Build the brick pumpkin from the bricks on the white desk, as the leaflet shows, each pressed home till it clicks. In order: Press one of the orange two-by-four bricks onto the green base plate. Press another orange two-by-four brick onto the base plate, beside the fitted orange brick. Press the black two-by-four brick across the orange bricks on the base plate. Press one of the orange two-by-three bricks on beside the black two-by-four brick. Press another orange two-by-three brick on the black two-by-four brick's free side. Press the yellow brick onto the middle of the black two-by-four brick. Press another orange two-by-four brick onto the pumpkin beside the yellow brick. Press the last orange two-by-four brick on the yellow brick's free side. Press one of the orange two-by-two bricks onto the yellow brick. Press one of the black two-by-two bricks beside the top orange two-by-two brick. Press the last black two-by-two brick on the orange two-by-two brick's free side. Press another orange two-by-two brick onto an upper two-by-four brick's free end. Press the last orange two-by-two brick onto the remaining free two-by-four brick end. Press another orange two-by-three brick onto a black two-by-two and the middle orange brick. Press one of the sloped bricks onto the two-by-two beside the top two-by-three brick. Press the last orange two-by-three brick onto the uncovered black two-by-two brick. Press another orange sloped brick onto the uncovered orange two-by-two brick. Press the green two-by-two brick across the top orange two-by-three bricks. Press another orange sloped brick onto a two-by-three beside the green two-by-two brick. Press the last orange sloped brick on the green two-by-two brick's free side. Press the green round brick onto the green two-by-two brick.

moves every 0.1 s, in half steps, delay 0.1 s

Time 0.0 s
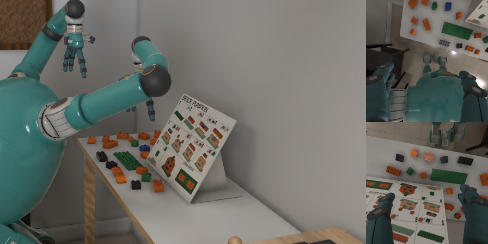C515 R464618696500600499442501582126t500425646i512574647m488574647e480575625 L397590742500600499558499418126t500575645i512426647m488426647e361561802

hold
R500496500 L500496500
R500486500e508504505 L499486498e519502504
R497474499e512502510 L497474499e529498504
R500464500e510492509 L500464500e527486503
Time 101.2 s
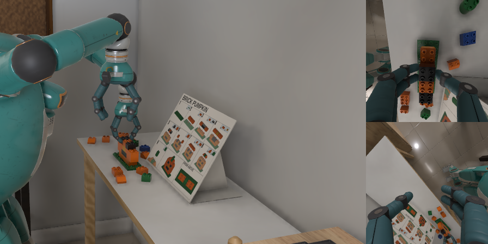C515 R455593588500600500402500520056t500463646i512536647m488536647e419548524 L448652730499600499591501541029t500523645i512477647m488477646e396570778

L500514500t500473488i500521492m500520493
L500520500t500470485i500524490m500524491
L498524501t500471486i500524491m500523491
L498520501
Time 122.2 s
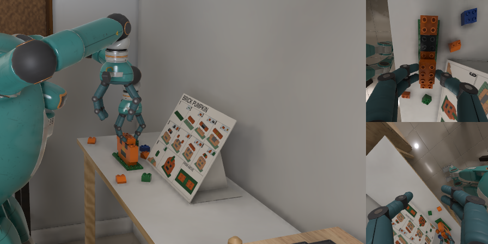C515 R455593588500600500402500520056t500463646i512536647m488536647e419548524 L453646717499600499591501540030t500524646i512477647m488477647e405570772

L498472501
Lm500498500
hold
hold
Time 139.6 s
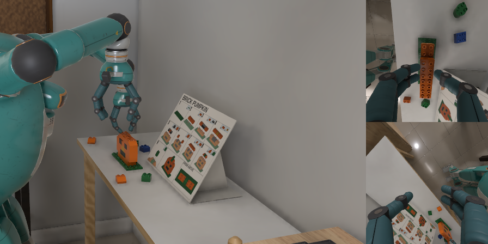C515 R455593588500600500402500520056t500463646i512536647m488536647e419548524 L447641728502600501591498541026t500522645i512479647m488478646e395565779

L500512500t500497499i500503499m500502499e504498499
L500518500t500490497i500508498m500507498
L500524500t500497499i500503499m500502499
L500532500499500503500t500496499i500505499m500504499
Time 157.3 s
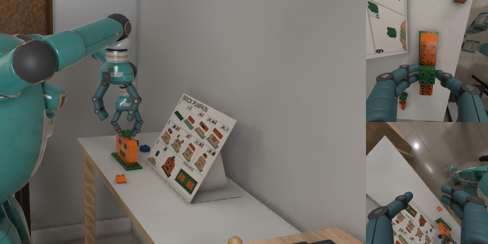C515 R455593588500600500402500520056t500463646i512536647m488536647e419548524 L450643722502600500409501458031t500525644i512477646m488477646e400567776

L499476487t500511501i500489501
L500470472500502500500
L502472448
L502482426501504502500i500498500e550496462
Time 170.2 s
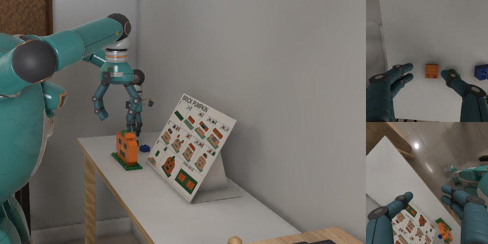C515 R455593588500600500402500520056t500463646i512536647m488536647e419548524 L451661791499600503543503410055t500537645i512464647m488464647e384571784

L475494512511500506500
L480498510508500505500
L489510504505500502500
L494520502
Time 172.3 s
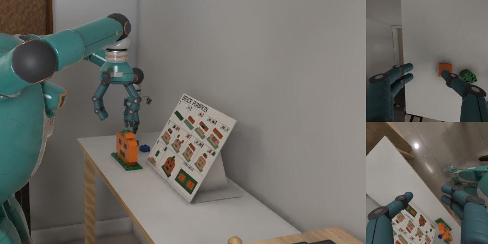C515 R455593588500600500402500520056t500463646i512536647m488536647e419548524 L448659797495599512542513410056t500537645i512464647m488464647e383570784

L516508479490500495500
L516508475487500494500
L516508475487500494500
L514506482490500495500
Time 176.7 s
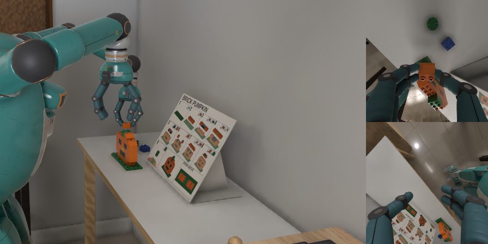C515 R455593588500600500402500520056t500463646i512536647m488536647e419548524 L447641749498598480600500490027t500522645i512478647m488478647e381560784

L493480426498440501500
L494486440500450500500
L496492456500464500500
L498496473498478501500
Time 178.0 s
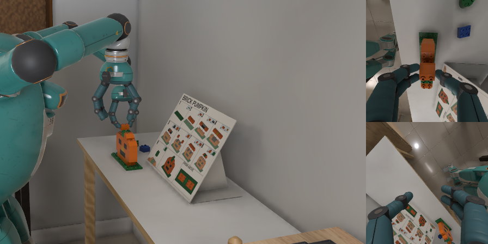C515 R455593588500600500402500520056t500463646i512536647m488536647e419548524 L446638730508598480592501540029t500524646i512477647m488478647e383560783

L501514497i500501500m500501500
L499510498
L500508500
Lt500499499
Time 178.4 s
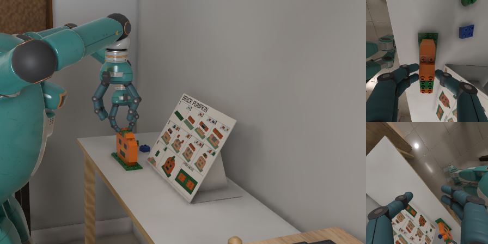C515 R455593588500600500402500520056t500463646i512536647m488536647e419548524 L446642730508598480592501540030t500524646i512476647m488477647e384561783

L500502500m500502499
Lt500498499
Li500502499
L500502500t500495499i500505499m500506499
L500506500t500485495i500513496m500514496
L500512500t500474489i500521493m500522492
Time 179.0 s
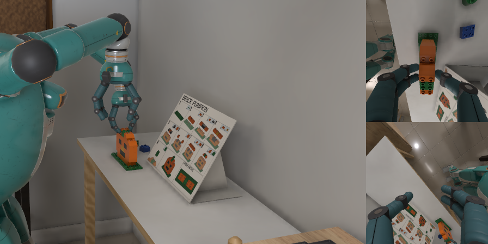C515 R455593588500600500402500520056t500463646i512536647m488536647e419548524 L446642730508598480592501540028t500523645i512477647m488478647e384562783

L500520500t500472487i500522492m500523491
L500524500t500474488
L500520500
Lt500475489i500521493m500521492
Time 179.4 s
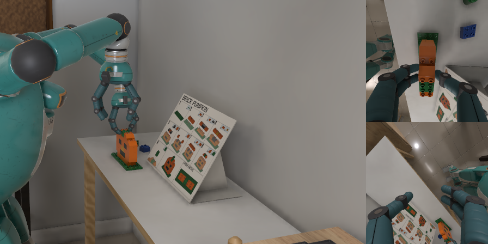C515 R455593588500600500402500520056t500463646i512536647m488536647e419548524 L446644730508598480592500540025t500521644i512479646m488479646e385562783

Lm500522492
hold
Lt500480492i500516495m500517495
L500510500t500493498i500506499m500506499
L500504500t500501500i500499500m500499500
L500500500t500502500i500498500m500498500
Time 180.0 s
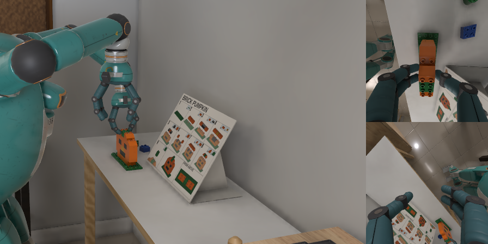C515 R455593588500600500402500520056t500463646i512536647m488536647e419548524 L446644730508598480592501540027t500522644i512478646m488479646e385563783

L500496500t500503500i500497500m500497500
L500490500500500500500t500504500i500496500m500496500
L501482504500498500500t500513500i500488500m500488500e497484499
L502474516503492501500t500511501
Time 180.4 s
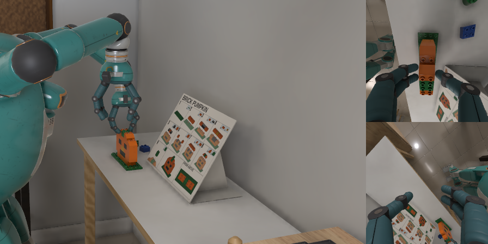C515 R455593588500600500402500520056t500463646i512536647m488536647e419548524 L446642730507598480592501540035t500526645i512474646m488475647e385562783

L505470530505484502500
L510476554506472504500m500496500
L515490578508460505500t500502500
L518518592512452508500
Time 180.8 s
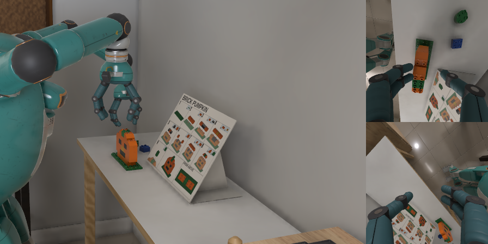C515 R455593588500600500402500520056t500463646i512536647m488536647e419548524 L448637739508599485584501554054t500536645i512464646m488465647e382558784

L518546598512448510500
L518568596512450510500
L517580590510454509500
L513576574507462508500
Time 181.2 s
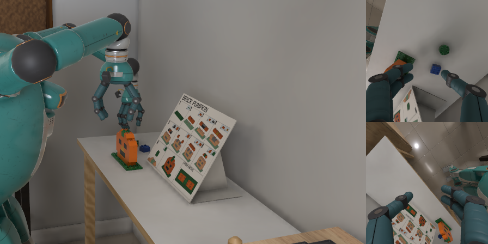C515 R455593588500600500402500520056t500463646i512536647m488536647e419548524 L452648760504600496558501581056t500537645i512464646m488465647e382561784

L510564558507470506500e525526493
L508544538506478504500
L506526521503488501500
L502510510502494499500
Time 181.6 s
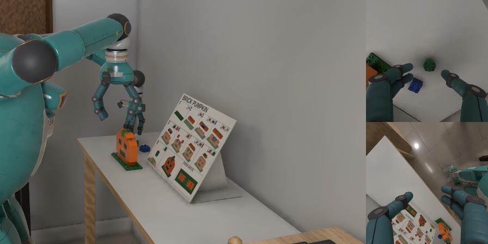C515 R455593588500600500402500520056t500463646i512536647m488536647e419548524 L454660771500600500540500592056t500537645i512464646m488465647e387567782

L500504504
L500502500500500500500
hold
hold
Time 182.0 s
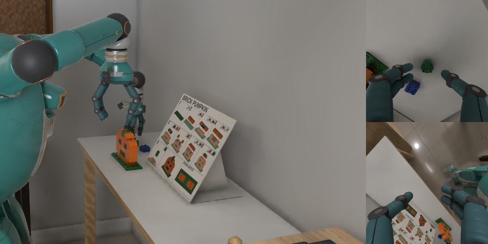C515 R455593588500600500402500520056t500463646i512536647m488536647e419548524 L454661772500600500538500592056t500537645i512464646m488464647e388568782

L498516501t500496500i500504500m500504500
L496532501t500488500i500512500m500512500
L496536501t500488500m500512500
L501528502t500488500i500512500m500512500
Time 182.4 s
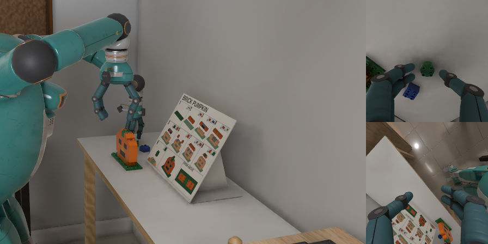C515 R455593588500600500402500520056t500463646i512536647m488536647e419548524 L453665773500600500539500592043t500531646i512471646m488471647e388570782

L500518500t500488500i500511500m500512500
Lt500497500i500501500m500501500
L500500500t500496499i500502500m500503499
L500500500t500493497i500504498m500505498
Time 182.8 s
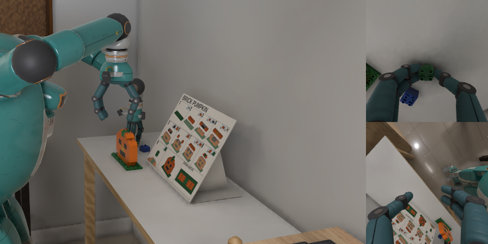C515 R455593588500600500402500520056t500463646i512536647m488536647e419548524 L454668773500600500539500592027t500522646i512478647m488479647e389572782

L500494500t500492497i500507498m500507498
L499482498499502503500i500506498
L499466487499506503500t500492498i500507499m500508498
L499452475500510500500
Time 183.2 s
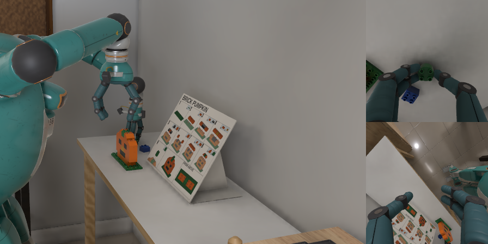C515 R455593588500600500402500520056t500463646i512536647m488536647e419548524 L453665772499600500540500592024t500521645i512479646m488480647e389571782

L497438458500518500500i500507498m500507498
L497426441500524500500
L496422429500530500500
L495422420500534500500
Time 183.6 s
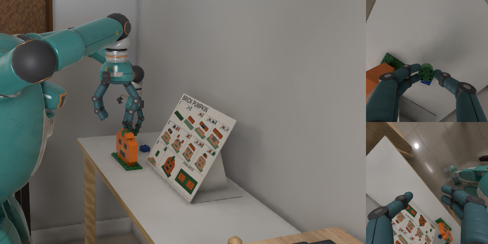C515 R455593588500600500402500520056t500463646i512536647m488536647e419548524 L453651762500600500553500585024t500521645i512480646m488480647e387565782

L493426415500536500500
L494432410498538501500e519472488
L494448406499540503500e533476481
L493466404501542502500
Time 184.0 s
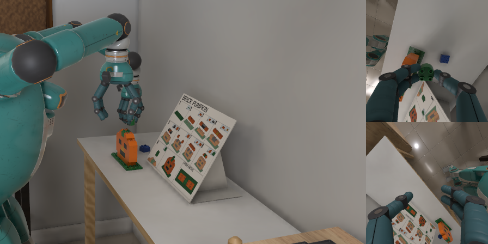C515 R455593588500600500402500520056t500463646i512536647m488536647e419548524 L451636743500600500574500567024t500521645i512480646m488480647e389558781

L494486412500538500500
L495500425498530501500
L495506448498520501500
L497506471498512501500
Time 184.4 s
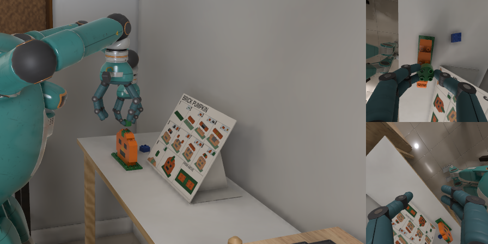C515 R455593588500600500402500520056t500463646i512536647m488536647e419548524 L450633725500600500589500546024t500521645i512480646m488480647e398557776

L499504487
L500502496500502500500
hold
hold
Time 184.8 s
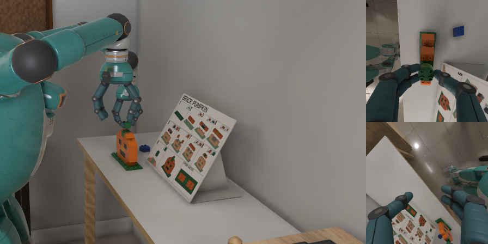C515 R455593588500600500402500520056t500463646i512536647m488536647e419548524 L450634722500600500591500542024t500521645i512480646m488480647e400558775

L501508502498500501500t500494498i500504499m500505499
L501514502498502501500t500498500i500501500m500502500
L500514500498502501500t500501500i500501500m500500499
L500510500t500499500i500501500m500501500
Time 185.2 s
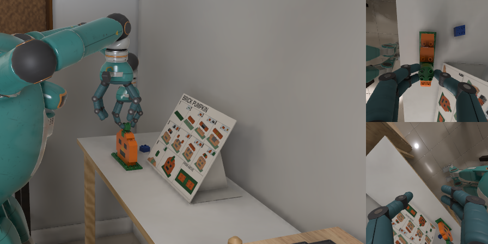C515 R455593588500600500402500520056t500463646i512536647m488536647e419548524 L450636723499600500591501541025t500522646i512479647m488480647e400559775

L500508500t500499500i500501500m500501500
L500506500
L500504500
Lt500498499
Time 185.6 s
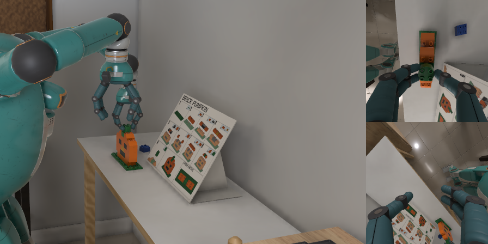C515 R455593588500600500402500520056t500463646i512536647m488536647e419548524 L450637722499600499591501541026t500522646i512479647m488479647e400560775

Li500501499
hold
L500502500t500495499i500504499m500504499
L500506500t500486495i500511497m500511496
L500512500t500476490i500518494m500519493
L500520500t500473487i500521492m500521491
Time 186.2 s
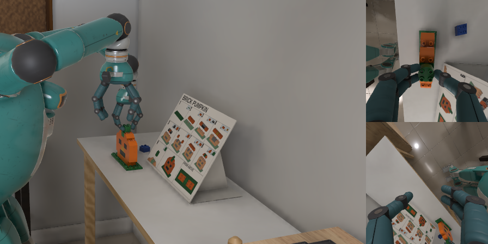C515 R455593588500600500402500520056t500463646i512536647m488536647e419548524 L450637722499600499591501541024t500521645i512480646m488480647e400560775

L498524501t500475488m500520492
L498520501t500476489i500520493
Lt500475488i500520493m500520493
Lt500474487i500521492m500521492
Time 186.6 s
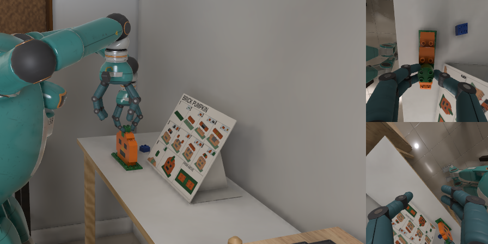C515 R455593588500600500402500520056t500463646i512536647m488536647e419548524 L450639722500600499591501541022t500519644i512480646m488481646e400561775

hold
L498516501t500479491i500516494m500516494
L498510501t500493498i500506499m500506499
L498502501t500501500i500499500m500499500
L498500501t500502500i500498500m500498500
L501496502t500502500i500497500m500497500
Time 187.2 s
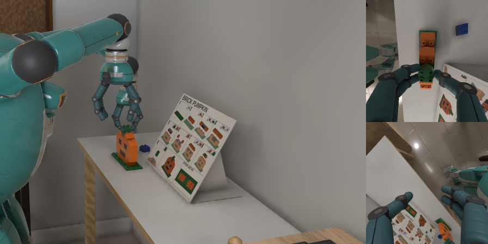C515 R455593588500600500402500520056t500463646i512536647m488536647e419548524 L450639722499600499591501541025t500522645i512479646m488480646e400561775

L501482502t500503500i500496500m500496500
L501466502t500513500i500487500m500486500
L498450507t500514501i500488501m500486501
L498438516i500490501
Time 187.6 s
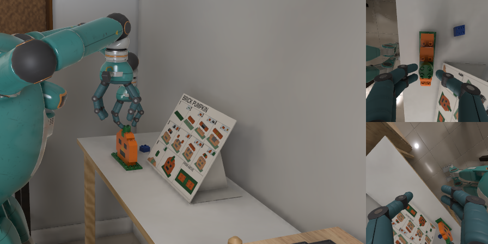C515 R455593588500600500402500520056t500463646i512536647m488536647e419548524 L450634723499600499591501541041t500529645i512471646m488471646e400559775

L492436535m500496500e466462513
L490440553
L486450570
L485458579
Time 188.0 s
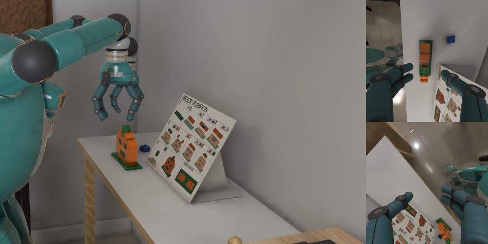C515 R455593588500600500402500520056t500463646i512536647m488536647e419548524 L448620732499600499591501541055t500537646i512464647m488465647e392552778

L486470576
L488482564
L492490546
L494496528
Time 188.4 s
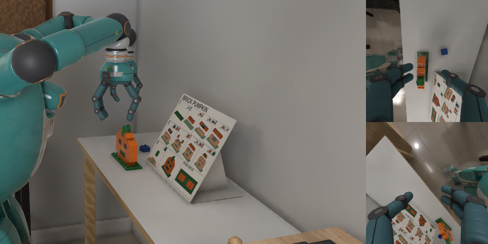C515 R455593588500600500402500520056t500463646i512536647m488536647e419548524 L445614747499600499591501541055t500537646i512464647m488465647e381549782

L496500512
hold
hold
hold
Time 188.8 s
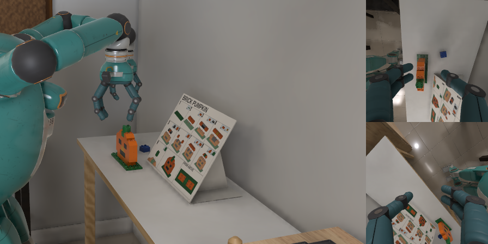C515 R455593588500600500402500520056t500463646i512536647m488536647e419548524 L445614749499600499591501541055t500537646i512464647m488465647e378549783

hold
hold
hold
hold
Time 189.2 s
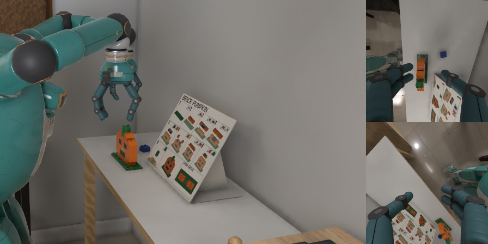C515 R455593588500600500402500520056t500463646i512536647m488536647e419548524 L445614749499600499591501541055t500537646i512464647m488465647e378549783

hold
hold
hold
hold
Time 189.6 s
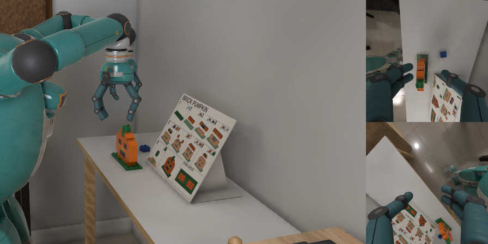C515 R455593588500600500402500520056t500463646i512536647m488536647e419548524 L445614749499600499591501541055t500537646i512464647m488465647e378549783

done
